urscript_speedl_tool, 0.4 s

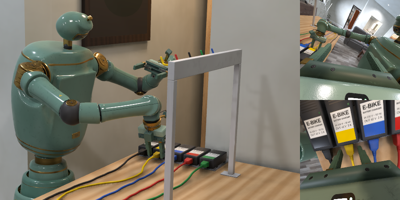R 39 580 1884, 14 96 23, 86 0 -51, 46. L -7 305 2223, -52 7 -85, -83 -26 48, 110. Camera 611, 1 19 98, 100 -3 0

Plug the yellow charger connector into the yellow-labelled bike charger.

speedl(in_tool([-0.018, 0.003, -0.129, -0.01, 0.09, 0.00]), a=5) # right
rq_move(148) # right
speedl(in_tool([0.000, 0.000, 0.000, 0.00, 0.00, 0.00]), a=5) # left
rq_move(0) # left
